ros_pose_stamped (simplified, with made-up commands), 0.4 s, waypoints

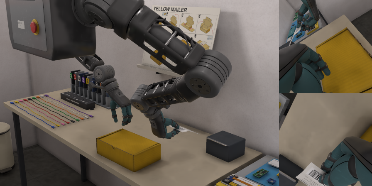R 396 -171 917, 96 2 -27, -27 1 -96, 0, tips 15 44 124, 22 53 126, 7 53 124, -10 42 56. L 327 99 887, 0 0 -100, -17 99 0, 36, tips 15 -22 124, 24 -72 125, 6 -73 125, -10 -40 66. Base. Camera -525 -1048 1440, 62 73 -29, 76 -65 -1
right_pose: {position: {x: 0.3959, y: -0.1712, z: 0.9173}, orientation: {x: -0.566, y: 0.563, z: -0.420, w: 0.432}}
right_gripper: {position: 0.0000}
right_thumb: {thumb_x: 0.0151, thumb_y: 0.0437, thumb_z: 0.1238}
right_index: {index_x: 0.0220, index_y: 0.0535, index_z: 0.1255}
right_middle: {middle_x: 0.0074, middle_y: 0.0531, middle_z: 0.1245}
right_ring: {ring_x: -0.0101, ring_y: 0.0415, ring_z: 0.0564}
left_pose: {position: {x: 0.3272, y: 0.0991, z: 0.8866}, orientation: {x: 0.083, y: -0.997, z: -0.001, w: 0.001}}
left_gripper: {position: 0.0360}
left_thumb: {thumb_x: 0.0151, thumb_y: -0.0216, thumb_z: 0.1242}
left_index: {index_x: 0.0236, index_y: -0.0723, index_z: 0.1252}
left_middle: {middle_x: 0.0059, middle_y: -0.0729, middle_z: 0.1253}
left_ring: {ring_x: -0.0100, ring_y: -0.0402, ring_z: 0.0660}
base: {forward: 0.0000, left: 0.0000, turn_left: 0.000}

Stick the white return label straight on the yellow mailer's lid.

right_pose: {position: {x: 0.3197, y: -0.1051, z: 0.9193}, orientation: {x: -0.577, y: 0.551, z: -0.412, w: 0.440}}
right_thumb: {thumb_x: 0.0181, thumb_y: 0.0689, thumb_z: 0.1116}
right_index: {index_x: 0.0202, index_y: 0.0388, index_z: 0.1185}
right_middle: {middle_x: 0.0052, middle_y: 0.0405, middle_z: 0.1171}
right_ring: {ring_x: -0.0101, ring_y: 0.0425, ring_z: 0.0558}
left_gripper: {position: 0.0363}
left_thumb: {thumb_x: 0.0152, thumb_y: -0.0213, thumb_z: 0.1242}
left_index: {index_x: 0.0236, index_y: -0.0725, index_z: 0.1252}
left_middle: {middle_x: 0.0059, middle_y: -0.0728, middle_z: 0.1253}
left_ring: {ring_x: -0.0100, ring_y: -0.0406, ring_z: 0.0660}
base: {forward: 0.0000, left: -0.0001, turn_left: 0.000}
